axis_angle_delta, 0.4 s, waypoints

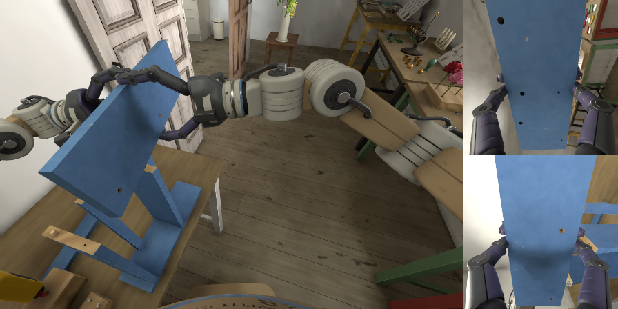R 383 142 474, 10 98 -18, -1 -18 -98, 103, tips 0 -59 147, 0 60 147. L 404 154 471, -11 -98 18, -1 -18 -98, 103, tips 0 59 146, 0 -60 147. Base. Camera 96 -1 674, 66 -2 -75, -4 -100 0

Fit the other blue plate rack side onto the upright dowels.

right position: 0.0 0.0 0.0; rotation: -1.00 -0.04 0.02 0.1; gripper: 8.8; thumb: 0.0 4.4 -0.5; index: 0.0 -6.7 -1.6
left position: 0.0 0.0 0.0; rotation: 0.15 0.99 0.02 0.1; gripper: 11.0; thumb: 0.0 0.5 0.0; index: 0.0 -0.4 0.0
base: 0.0 0.0 0.0
